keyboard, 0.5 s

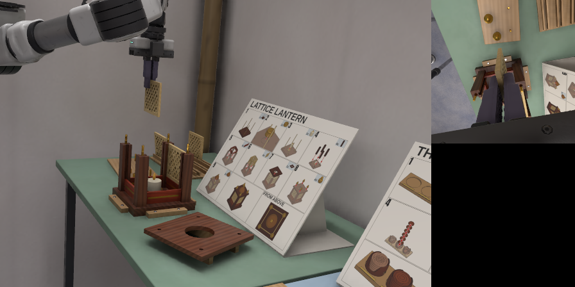R -167 136 1294, 0 100 0, 87 0 50, 5. Base. Camera 420, 2 22 98, 100 -9 0

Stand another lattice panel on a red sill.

> a12 r21 s115 x5
